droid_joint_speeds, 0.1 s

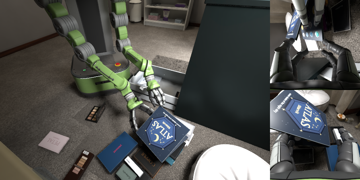R joints -39 31 -4 43 123 23 -44, 652 174 168, 81 30 -51, 41 -91 11, 126, tips 18 -74 146, 18 74 147, -18 74 147, -18 -74 147. L joints 14 -13 13 92 20 -49 3, 564 295 184, 76 10 -64, -64 -9 -77, 77, tips 19 28 146, 18 -65 149, -18 -27 147, -18 28 147. Torso joints 121. Camera 1030 16 783, -71 20 -67, 28 96 -2

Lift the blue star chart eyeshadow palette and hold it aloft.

[0.00, 0.00, 0.00, 0.00, 0.00, 0.00, 0.00, 0.00, 0.000, 0.000, 0.000, 0.000, 0.000, 0.000, 0.000, 0.000, 0.000, 0.000, 0.000, 0.000, 0.00, 0.00, 0.00, 0.00, 0.00, 0.00, 0.00, 0.54, 0.000, 0.000, 0.000, 0.000, 0.046, 0.006, 0.000, 0.000, 0.000, 0.000, 0.000, 0.000, 0.000]
